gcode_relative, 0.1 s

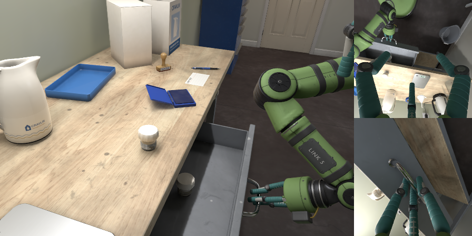R 415 -211 50, 52 -65 -56, -42 38 -83, 19. L 476 -6 482, 0 0 -100, 0 100 0, 102. Camera 820 153 594, -35 -78 -52, -92 39 4

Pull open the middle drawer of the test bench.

T1 G91 G1 X0.0 Y0.0 Z0.0 A0.0 B0.0 C0.0 S0.0
